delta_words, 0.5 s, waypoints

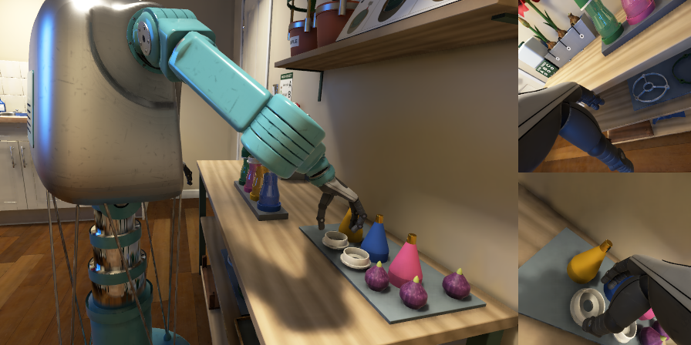R 219 301 701, 0 100 0, 100 0 7, 66, tips 15 6 124, 22 87 125, 4 87 125. L -322 350 1161, 0 100 0, -77 0 -64, 96, tips 15 12 123, 21 -106 124, 4 -106 125. Base. Camera 368, 1 24 97, 100 -5 0

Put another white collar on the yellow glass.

R down 19 tipaway 0 close 7t500505500i499496500m500496500 L right 0
